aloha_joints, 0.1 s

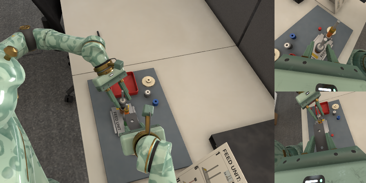R joints 77 50 -42 133 -119 89 -23, 473 -97 197, 23 67 -71, 95 -33 0, 35. L joints 81 44 -64 113 -109 71 -43, 529 57 106, 9 -70 -70, -99 -12 0, 41. Torso joints 151. Camera 264 -371 866, 36 46 -81, 82 -57 3
[1.419, 0.773, -1.118, 1.969, -1.895, 1.241, -0.757, 0.37, 1.338, 0.873, -0.726, 2.317, -2.072, 1.557, -0.409, 0.32, 0.151]

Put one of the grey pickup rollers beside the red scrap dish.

[1.411, 0.779, -1.112, 1.973, -1.890, 1.233, -0.760, 0.01, 1.337, 0.873, -0.726, 2.317, -2.072, 1.557, -0.409, 0.00, 0.151]
